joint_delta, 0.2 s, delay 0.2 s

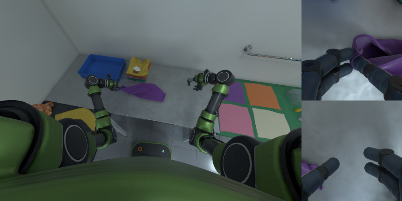R joints 18 14 113 52 -100 113, 573 -259 162, 28 11 -95, -35 -91 -21, 32, tips 0 -25 146, 12 24 146, -12 24 147. L joints 26 9 101 55 -97 86, 567 319 66, 37 -11 -92, 22 -95 21, 0, tips 0 10 146, 12 -6 147, -12 -5 147. Torso joints 598. Base. Head 5 62. Camera 98 6 784, 46 4 -88, 9 -100 0

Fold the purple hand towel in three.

R500500500500500500495t500502499i500498500m500498500 L502501497498500497500t500496496i500501497m500500497 B500500500
